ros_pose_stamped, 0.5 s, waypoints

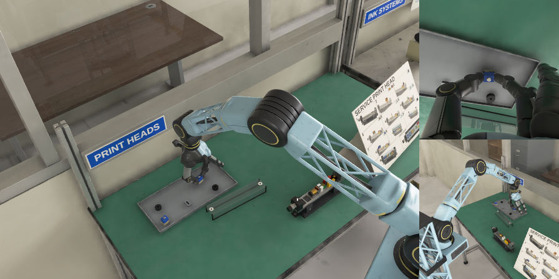R 876 -48 36, -1 -4 -100, -12 -99 4, 17, tips 0 -22 175, 30 106 171, 0 19 178, -30 103 173. Base. Camera 107 789 1279, 47 -56 -68, -81 -57 -8
pose: {position: {x: 0.8759, y: -0.0478, z: 0.0357}, orientation: {x: 0.998, y: -0.058, z: -0.005, w: 0.022}}
gripper: {position: 0.0174}
thumb: {thumb_x: 0.0000, thumb_y: -0.0221, thumb_z: 0.1751}
index: {index_x: 0.0303, index_y: 0.1064, index_z: 0.1707}
middle: {middle_x: 0.0000, middle_y: 0.0186, middle_z: 0.1775}
ring: {ring_x: -0.0303, ring_y: 0.1033, ring_z: 0.1732}
base: {forward: 0.0000, left: 0.0000, turn_left: 0.000}

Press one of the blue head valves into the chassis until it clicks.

pose: {position: {x: 0.8759, y: -0.0473, z: 0.0601}, orientation: {x: 0.998, y: -0.058, z: -0.004, w: 0.022}}
gripper: {position: 0.0024}
thumb: {thumb_x: 0.0000, thumb_y: -0.0027, thumb_z: 0.1664}
index: {index_x: 0.0303, index_y: 0.0994, index_z: 0.1747}
middle: {middle_x: 0.0000, middle_y: -0.0117, middle_z: 0.1632}
ring: {ring_x: -0.0303, ring_y: 0.1082, ring_z: 0.1697}
base: {forward: 0.0001, left: 0.0000, turn_left: 0.000}
